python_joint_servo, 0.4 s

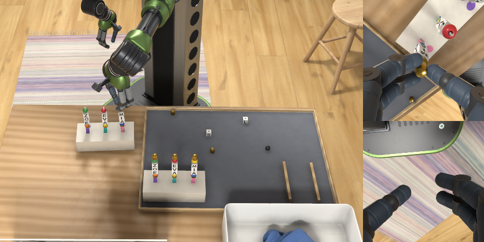R joints -21 -12 37 14 -63 10, 73 -199 641, 0 -1 -100, 100 0 0, 27, tips 0 -23 145, 12 22 147, -12 22 147. L joints 23 25 66 35 -112 64, 563 357 987, -1 0 -100, -19 -98 1, 4, tips 0 12 144, 12 -9 146, -12 -10 146. Torso joints 819. Base. Camera 1330 1181 2102, -54 -42 -73, -63 78 2
right.servo_j([-0.358, -0.211, 0.640, 0.247, -1.106, 0.167])
right.gripper.move(0.027)
right.move_thumb(0.000, -0.023, 0.145)
right.move_index(0.012, 0.022, 0.147)
right.move_middle(-0.012, 0.022, 0.147)
left.servo_j([0.393, 0.439, 1.152, 0.617, -1.956, 1.115])
left.gripper.move(0.004)
left.move_thumb(0.000, 0.012, 0.144)
left.move_index(0.012, -0.009, 0.146)
left.move_middle(-0.012, -0.010, 0.146)
torso.move(0.819)
base.move(0.000, 0.000, 0.000)

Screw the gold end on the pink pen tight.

right.servo_j([-0.357, -0.210, 0.638, 0.246, -1.106, 0.167])
right.move_thumb(0.000, -0.023, 0.146)
right.move_index(0.012, 0.021, 0.147)
right.move_middle(-0.012, 0.021, 0.147)
left.servo_j([0.393, 0.440, 1.152, 0.618, -1.957, 1.116])
left.move_thumb(0.000, 0.013, 0.144)
left.move_index(0.012, -0.010, 0.146)
left.move_middle(-0.012, -0.011, 0.146)
